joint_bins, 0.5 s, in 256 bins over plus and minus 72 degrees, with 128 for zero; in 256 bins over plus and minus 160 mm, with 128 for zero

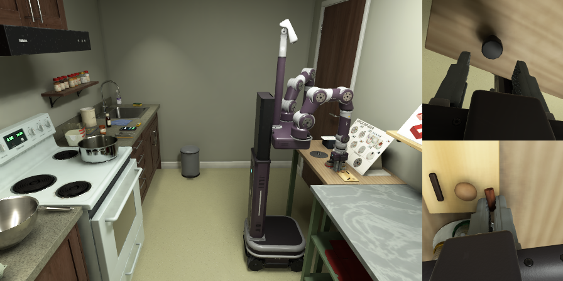R joints -7 22 55 100 -2 2 88, 330 -158 20, 0 0 -100, -98 -18 0, 9. L joints 39 22 31 127 -34 0 10, 250 343 84, 0 0 -100, 27 -96 0, 54. Torso joints 790. Base. Camera -459 -1726 808, -2 94 -35, 100 2 0

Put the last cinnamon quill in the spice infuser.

127 119 129 130 129 134 127 20 128 128 127 129 128 128 128 146 127 128 128 128
